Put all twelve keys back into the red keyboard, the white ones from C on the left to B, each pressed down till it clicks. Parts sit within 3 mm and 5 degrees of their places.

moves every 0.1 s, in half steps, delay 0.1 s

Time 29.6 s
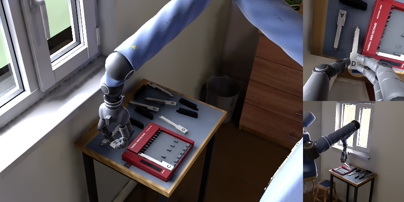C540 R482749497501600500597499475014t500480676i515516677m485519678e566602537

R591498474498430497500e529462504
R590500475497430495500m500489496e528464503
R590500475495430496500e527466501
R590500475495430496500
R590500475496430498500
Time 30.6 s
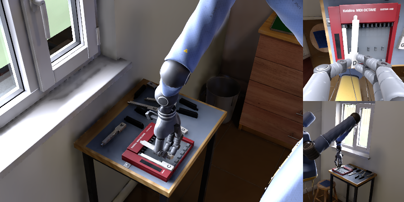C540 R528751485506600499556497583009t500484675i515515677m485515678e579588540

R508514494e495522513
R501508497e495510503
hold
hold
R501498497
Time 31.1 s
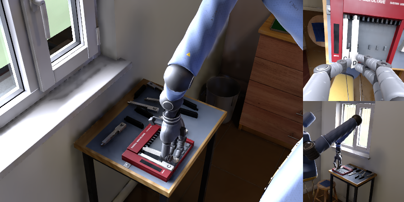C540 R530754484507600499550497586009t500484675i515515677m485515678e578590541

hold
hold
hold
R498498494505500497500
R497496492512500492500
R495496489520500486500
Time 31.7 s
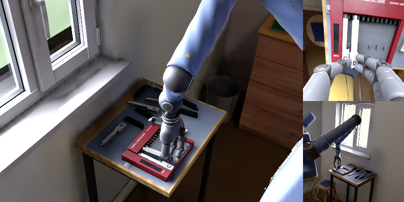C540 R530753484510600503550493586009t500484675i515515677m485515678e575590537

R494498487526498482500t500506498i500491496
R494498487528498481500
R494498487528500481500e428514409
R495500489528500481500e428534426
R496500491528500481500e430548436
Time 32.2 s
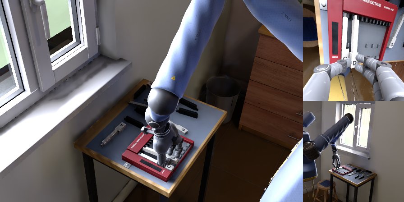C540 R528753483526593526546464581009t500484675i515515677m485515678e557591513

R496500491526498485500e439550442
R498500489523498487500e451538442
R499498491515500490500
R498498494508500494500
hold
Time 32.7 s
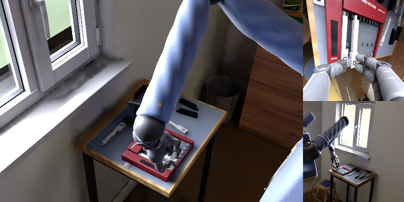C540 R528753481536584541541447574009t500484675i515515677m485515678e546599501

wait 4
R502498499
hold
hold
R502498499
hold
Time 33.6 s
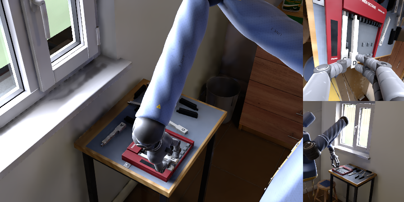C540 R528753482535584541541447574009t500484675i515515677m485515678e546599501

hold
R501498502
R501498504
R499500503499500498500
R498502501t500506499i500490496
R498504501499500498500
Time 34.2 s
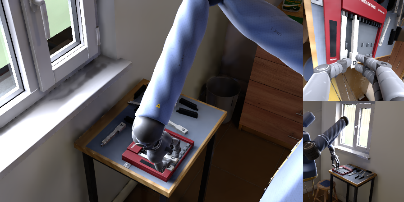C540 R527753482536584540540447574009t500483676i515515677m485515678e546599501

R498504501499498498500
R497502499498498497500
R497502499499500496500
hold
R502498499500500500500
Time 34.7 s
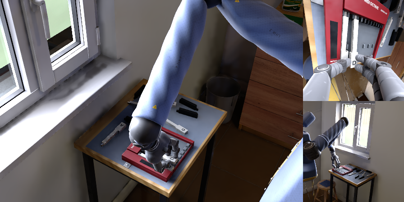C540 R527755483538583540539447575009t500483677i515514677m485514678e545600501

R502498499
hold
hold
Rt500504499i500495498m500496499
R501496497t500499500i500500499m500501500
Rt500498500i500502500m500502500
